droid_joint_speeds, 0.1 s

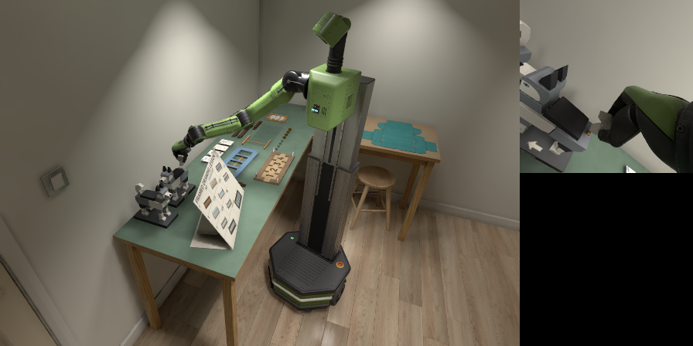R joints 14 44 78 -85 61, 456 -587 187, -14 -14 -98, 30 -95 9, 4, tips 15 33 124, 16 59 125, 7 45 62, -10 43 56. Torso joints 853. Base. Camera 1299 590 1072, -65 -51 -57, -62 78 2

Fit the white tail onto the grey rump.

[-0.07, -0.01, -0.03, 0.12, 0.09, 1.00, 0.000, 0.000, 0.000, 0.000, 0.000, 0.000, 0.000, 0.000, 0.000, 0.000, 0.000, 0.000, 0.000, 0.000, 0.000, 0.00]
